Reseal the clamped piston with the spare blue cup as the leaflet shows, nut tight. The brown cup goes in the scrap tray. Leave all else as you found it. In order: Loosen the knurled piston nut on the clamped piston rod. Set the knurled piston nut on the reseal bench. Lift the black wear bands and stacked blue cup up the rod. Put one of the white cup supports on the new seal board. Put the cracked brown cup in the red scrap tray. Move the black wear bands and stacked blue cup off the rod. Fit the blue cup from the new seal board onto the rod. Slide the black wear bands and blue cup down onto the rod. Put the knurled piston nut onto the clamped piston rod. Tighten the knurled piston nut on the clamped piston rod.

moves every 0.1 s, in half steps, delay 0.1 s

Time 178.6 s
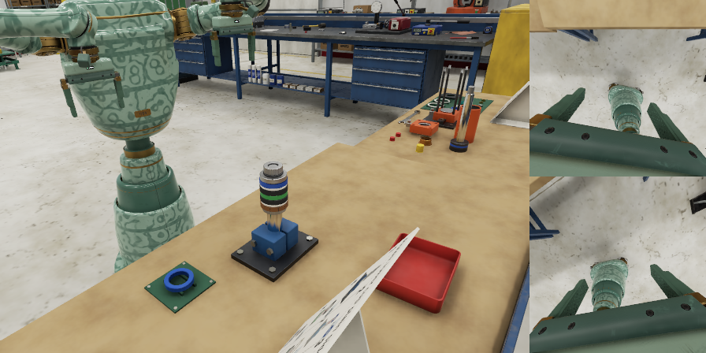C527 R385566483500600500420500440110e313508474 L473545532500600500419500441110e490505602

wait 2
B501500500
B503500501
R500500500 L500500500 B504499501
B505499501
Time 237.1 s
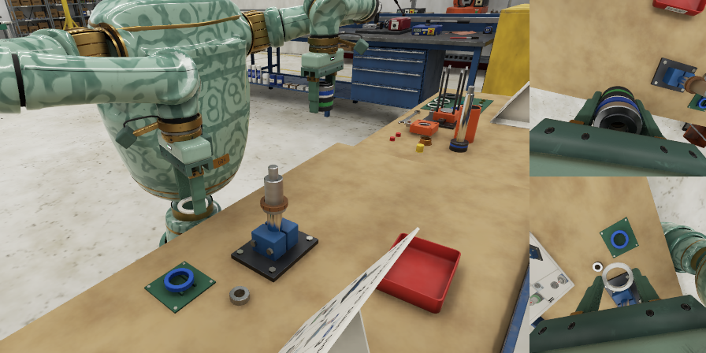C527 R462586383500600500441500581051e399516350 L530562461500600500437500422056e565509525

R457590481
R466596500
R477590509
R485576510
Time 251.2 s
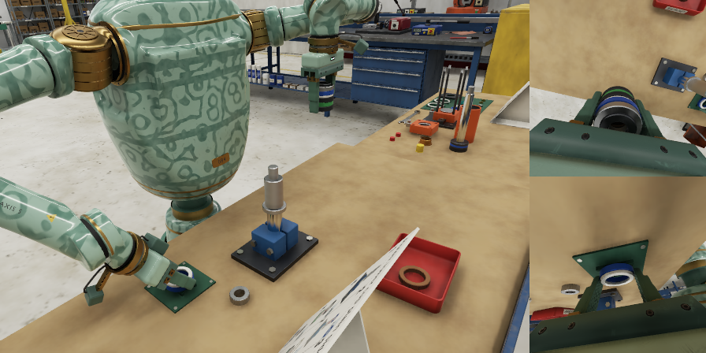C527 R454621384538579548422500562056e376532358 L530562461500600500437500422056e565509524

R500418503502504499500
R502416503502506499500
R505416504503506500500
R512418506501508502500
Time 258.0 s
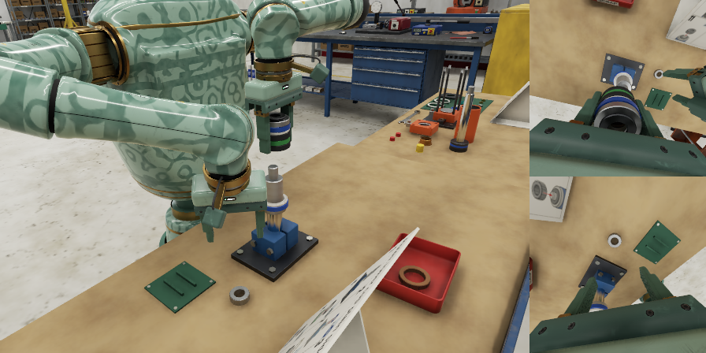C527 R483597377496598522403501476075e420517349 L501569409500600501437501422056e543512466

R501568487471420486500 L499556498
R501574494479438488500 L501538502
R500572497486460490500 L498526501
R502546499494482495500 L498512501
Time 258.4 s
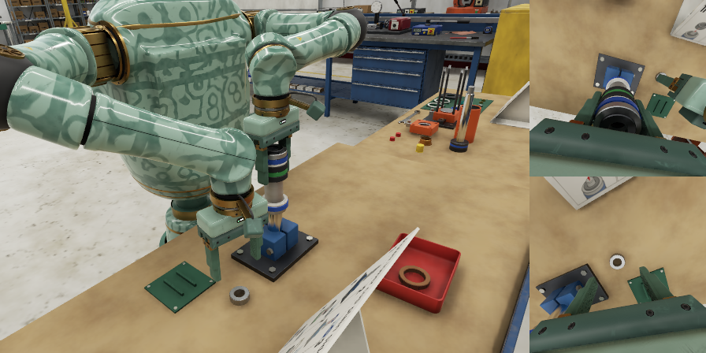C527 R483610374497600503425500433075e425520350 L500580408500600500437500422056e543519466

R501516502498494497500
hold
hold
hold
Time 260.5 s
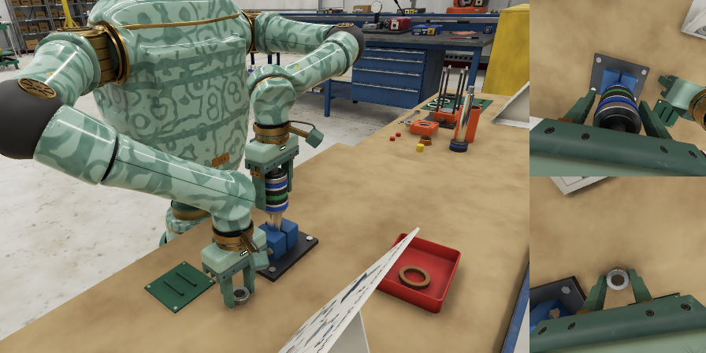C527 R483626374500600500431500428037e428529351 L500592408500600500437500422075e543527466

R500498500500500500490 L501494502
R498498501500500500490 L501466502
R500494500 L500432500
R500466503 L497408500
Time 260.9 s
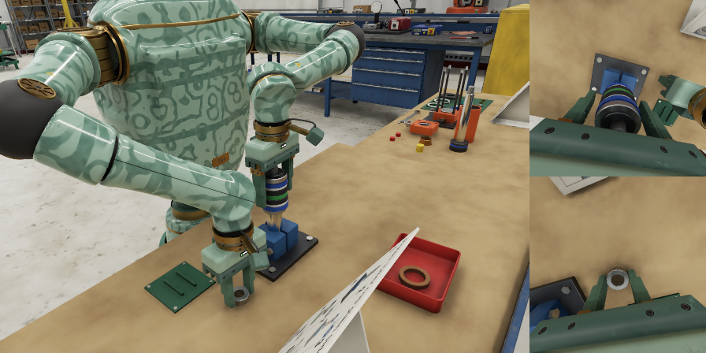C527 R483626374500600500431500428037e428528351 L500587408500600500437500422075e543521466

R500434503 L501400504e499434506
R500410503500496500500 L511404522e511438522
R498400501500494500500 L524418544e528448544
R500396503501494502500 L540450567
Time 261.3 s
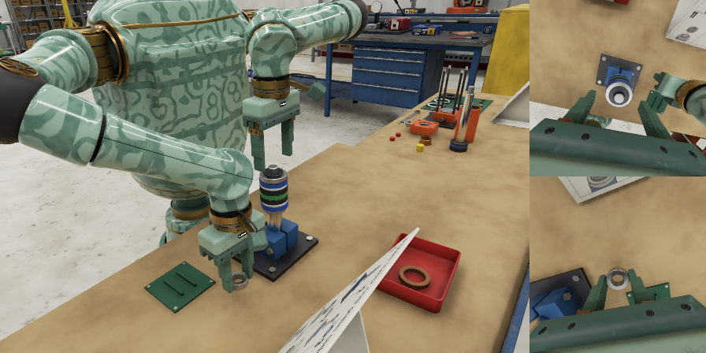C527 R483614374501600500432500427037e425521350 L501569410500600500437500422075e544511468

R500396503501492502500 L552478583
R500394503500490503500 L555494591
R499394506498490501500 L554498594
R503396510500490500500 L554498594e545504601
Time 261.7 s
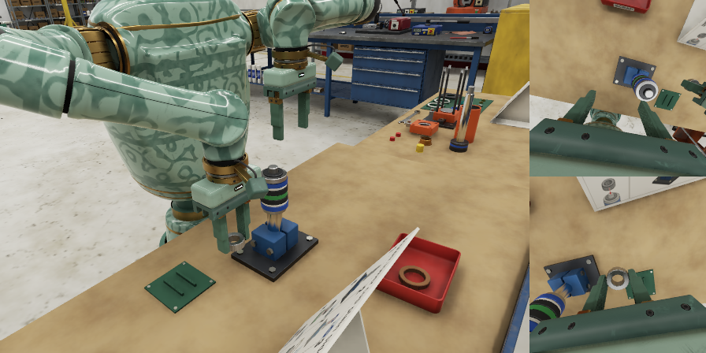C527 R483592374500600500436500423037e420510350 L511562426500600499437499422075e555506484

R508400519501488502500 L556500593e540514604
R521412539501488502500 L556500593
R530430560501488502500 L556500593
R540452577498490501500 L551498586
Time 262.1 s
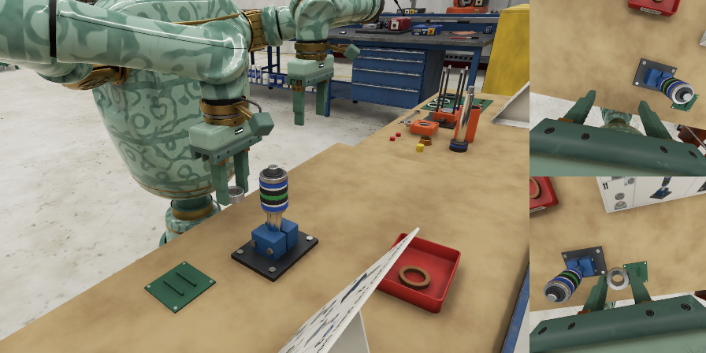C527 R486569380500600500443500418037e422497354 L525562447500600499437499422075e564508512

R544476586500490500500 L542500573
R545496591500490500500e582484530 L524500544
R545510588502490499500e582492533
R539526573502492499500
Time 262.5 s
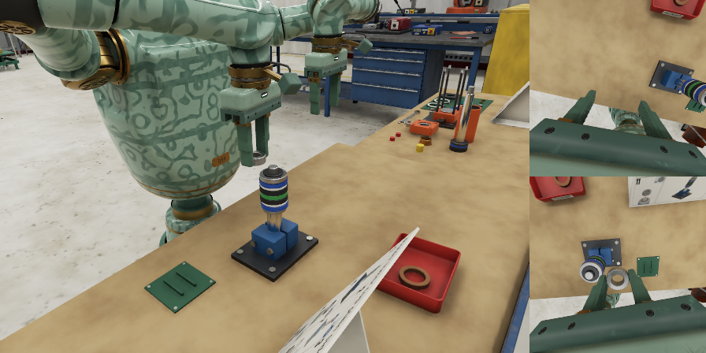C527 R496565399499600499450499413037e440493360 L532562459500600499437500422075e565509524

R528536554
R515526531502498499500
R505510511
L498500501
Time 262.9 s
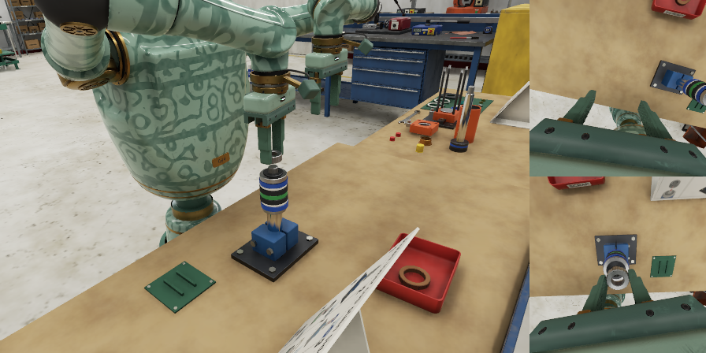C527 R501571408499600500453500412037e448495363 L532562459501600500437500422075e565508524

hold
hold
hold
hold
hold
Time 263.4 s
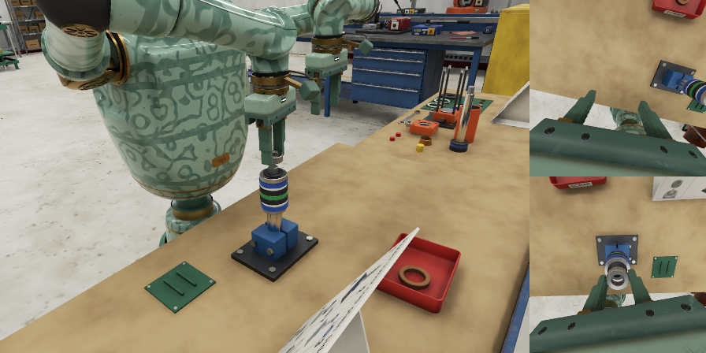C527 R501571408500600500453500412037e448496363 L532562459501600500437500422075e565509524

R498510501
R500518503
R500520503
R498516501500508500500
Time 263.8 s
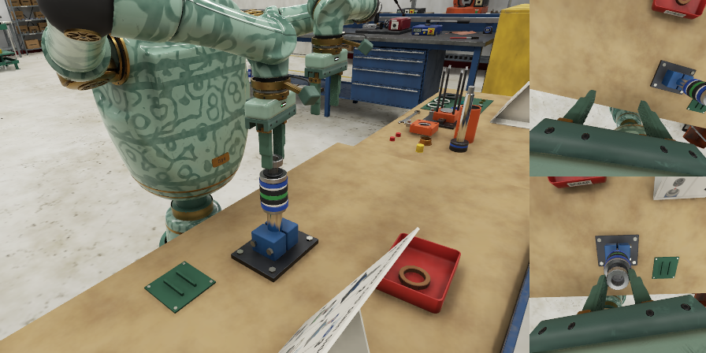C527 R501574409500600500453500412037e448497363 L532562459501600500437500422075e565509524

R498508501499542498500
R500502500499582498500
R500502500499602498500
R500502500499606498500
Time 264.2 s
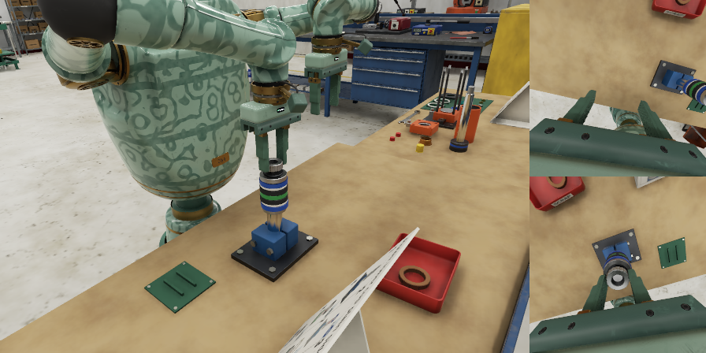C527 R501575409500600500422500438037e449499362 L532562459501600500437500422075e565509524

R500502500500606500500
R500502500502606499500
R500502500500606497500
R500502500499606498500
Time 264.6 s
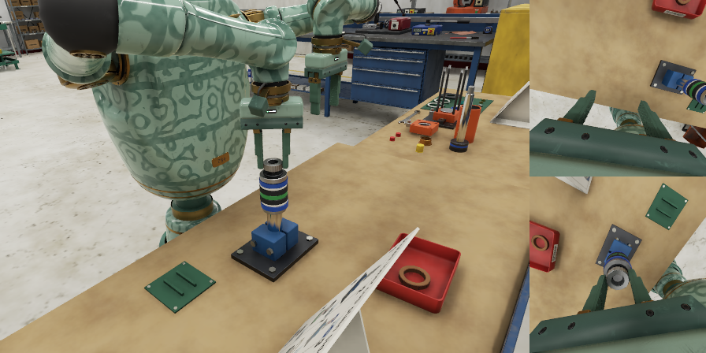C527 R501575409499600500401499511037e449502361 L532562459501600500437500422075e565509524

R500502500499606498500
R500502500499606498500
R500502500499606498500
R500502500498606497500
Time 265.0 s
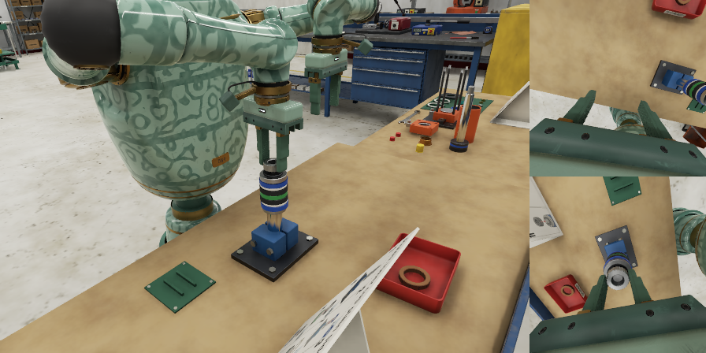C527 R501575409499600500444499583037e449506360 L532562459501600500437500422075e565509524

R500502500498606497500
R500502500498606497500
R500502500499606498500
R500502500499606498500
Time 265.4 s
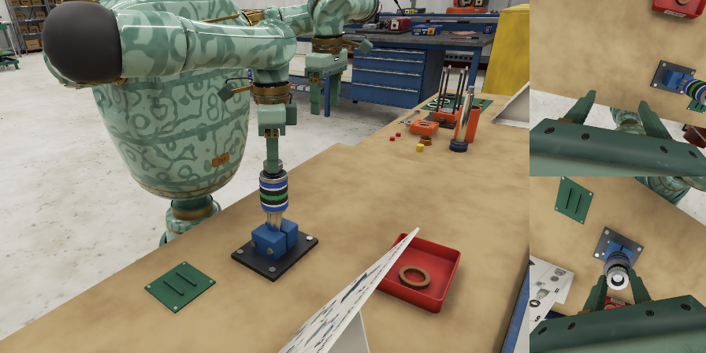C527 R501575409500600501519499598037e449510359 L532562459501600500437500422075e565509524

R500500500499606498500
R500500500499606498500
R500500500499606498500
R500498500499606498500
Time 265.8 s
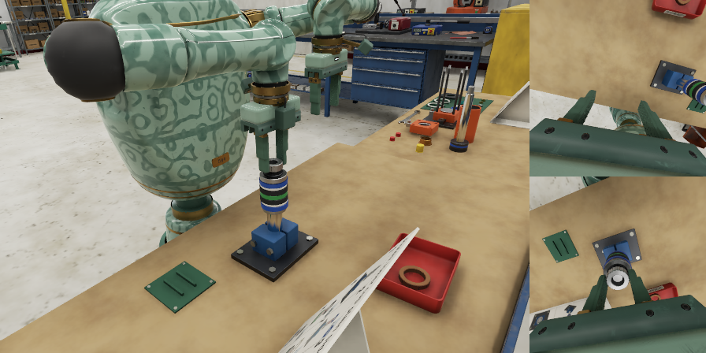C527 R501575409500600501577500564037e448514358 L532562459501600500437500422075e565509524

R500498500499606498500
R498496501499606498500
R498496501500604500500
R498496501500604500500
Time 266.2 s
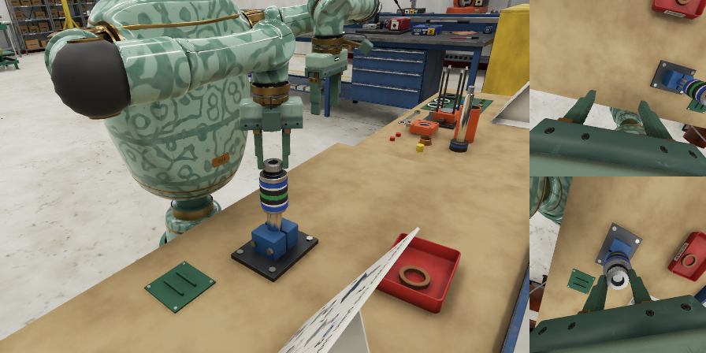C527 R501575408500600500600500491037e449519358 L532562459501600500437500422075e565509524

R498494501499606498500
R498494501500606497500
R498492501500606497500
R498492501499598498500
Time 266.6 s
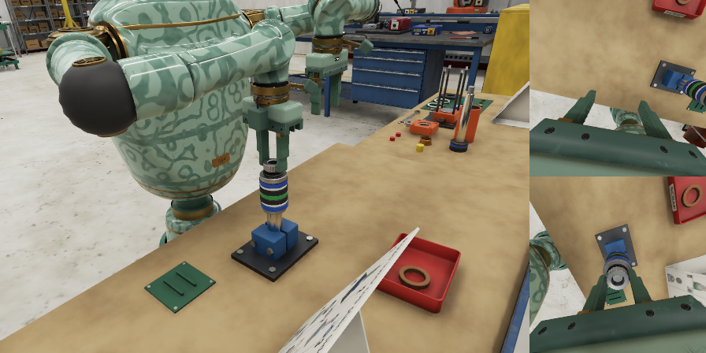C527 R501575408500600500565500424037e449525358 L532562459501600500437500422075e565509524

R498492501499562498500
hold
hold
hold
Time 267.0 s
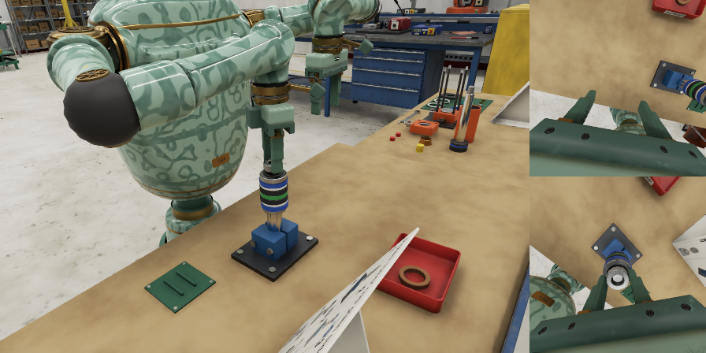C527 R501575408500600500532500405037e449528358 L532562459501600500437500422075e565509524

R498492501500496500515
R498492501500484500500
R498496501500446500500
R500502500500408500500
R500502500500392500500
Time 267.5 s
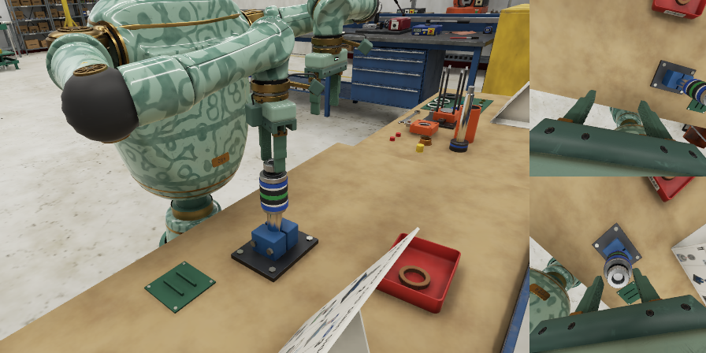C527 R501574409500600500557500418052e449525358 L532562459501600500437500422075e565509524

R500500500500388500500
R498500501500388500500
R497500500498388501500
R497500500498388501500
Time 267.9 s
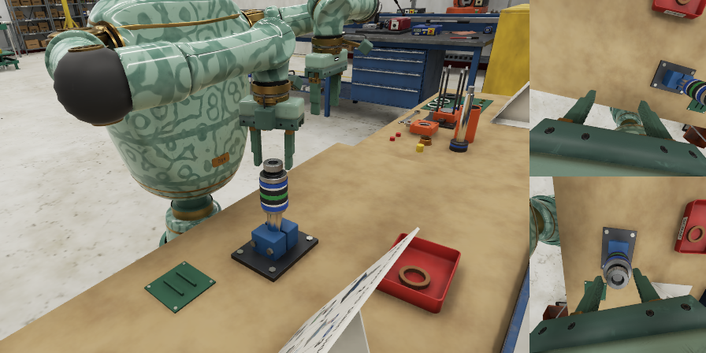C527 R501575409500600500599500486052e449519358 L532562459501600500437500422075e565509524

R500498500500388500500
R500498500501388502500
R500500500501388502500
R500500500500388500500
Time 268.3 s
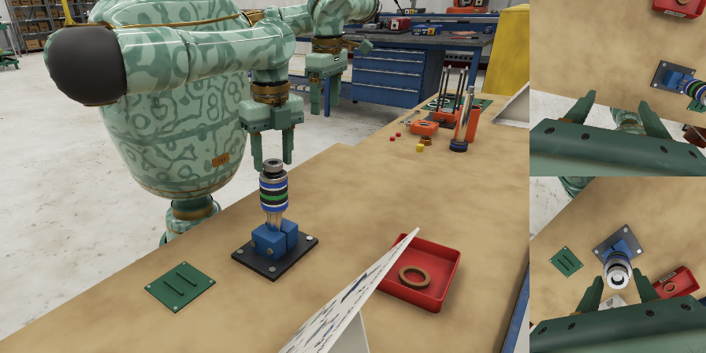C527 R501575408500600500577500564052e449513359 L532562459501600500437500422075e565509524

R500498500500388500500
R498498501500388500500
R498500501501388502500
R500500500501388502500
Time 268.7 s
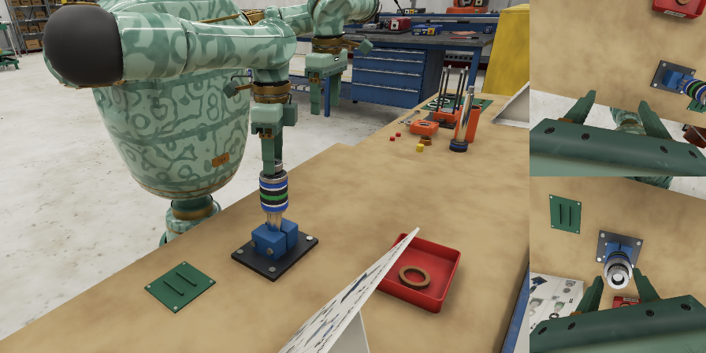C527 R501575408500600500504500600052e449508359 L532562459501600500437500422075e565509524

R500500500500388500500
R500500500500388500500
R498498501500388500500
R500498500500388500500
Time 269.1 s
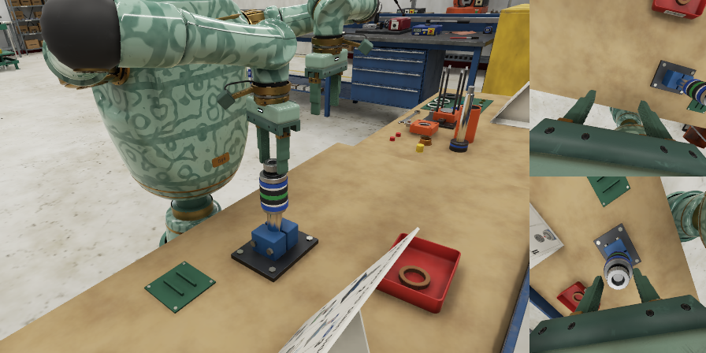C527 R501575408500600500429500570052e449504360 L532562459501600500437500422075e565509524

R499500498500388500500
R499500498500388503500
R498500501500388503500
R500500503501388502500
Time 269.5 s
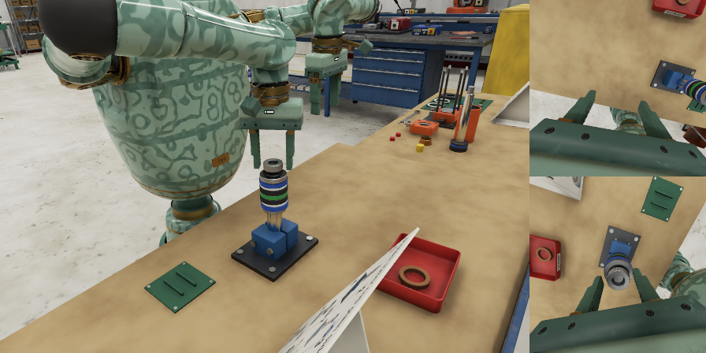C527 R501575408500600500400500494052e449501362 L532562459501600500437500422075e565509524

R500500500500388500500
R499500498500388500500
R500498500500396500500
R500498500500434500500
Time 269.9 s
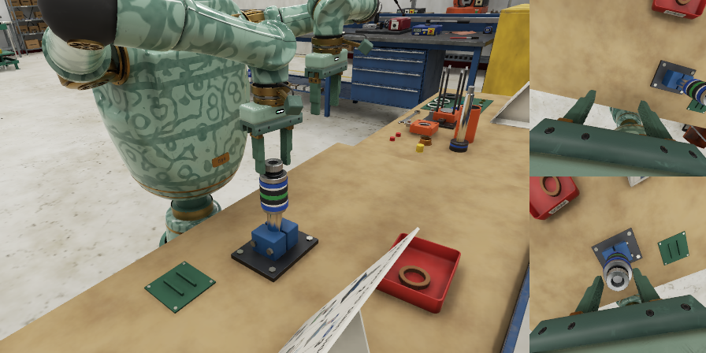C527 R501575408500600500436500423052e449498362 L532562459501600500437500422075e565509524

R498500501500476500500
hold
hold
R500498500500506500460
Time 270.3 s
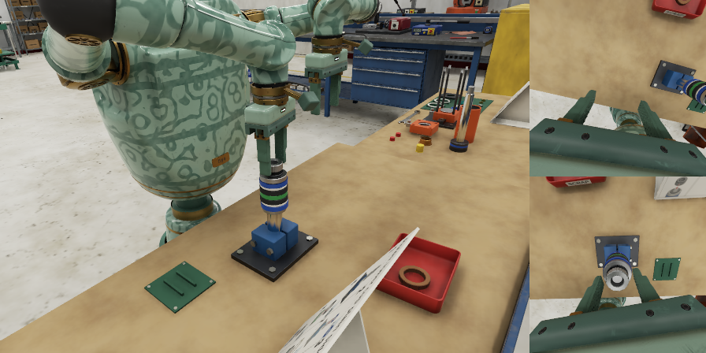C527 R501575408501600500453500412052e449498362 L532562459501600500437500422075e565509524

R500498500500516500460
R498498501500552500462
R497500500500590500500
R498500501500610500500
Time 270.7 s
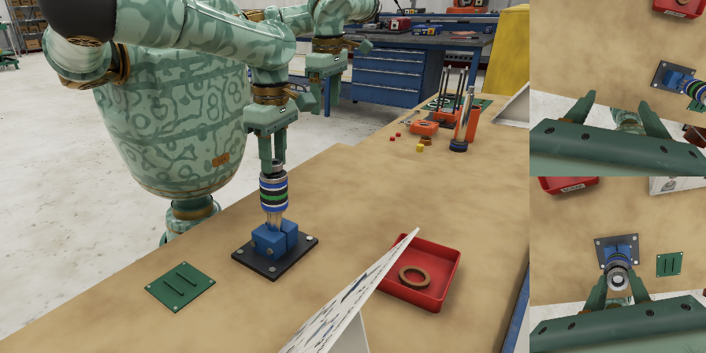C527 R501575408500600500431500428036e449499362 L532562459501600500437500422075e565509524

R498500501500612500500
R498500501500614500500
R500500500500612500500
R501500502499612498500
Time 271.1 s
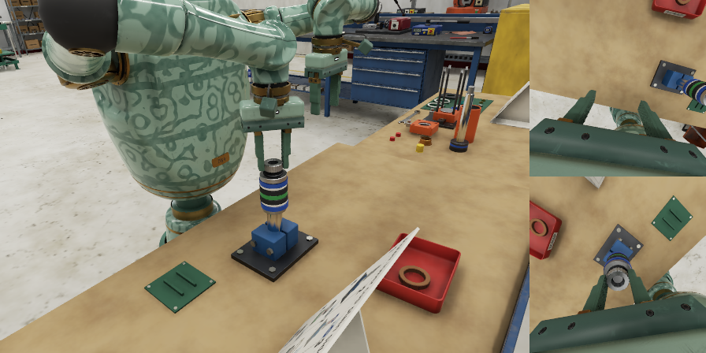C527 R501575408500600500400500503036e449502361 L532562459501600500437500422075e565509524

R501500502499612498500
R501500502500612497500
R503500500500612497500
R503500500499612498500
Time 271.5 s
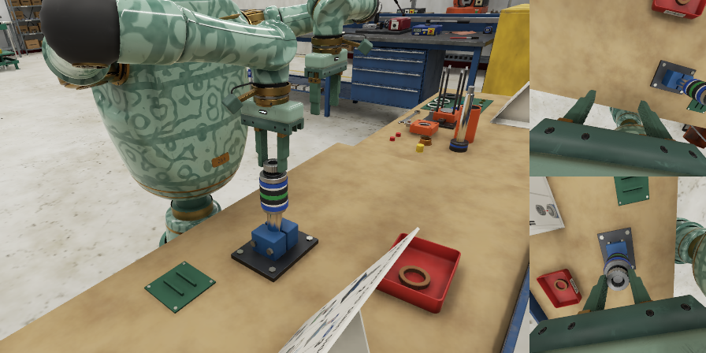C527 R501575408499600500435499576036e449506360 L532562459501600500437500422075e565509524

R503500500499612498500
R503500500498614497500
R504500499498614497500
R503500498499612498500
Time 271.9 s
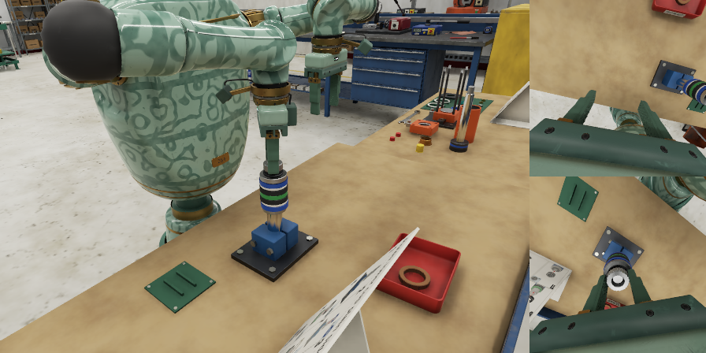C527 R501576409499600501502499600036e449510359 L532562459501600500437500422075e565509524

R503500498499612498500
R503500498499612498500
R503500498497612500500
R503500498497612500500
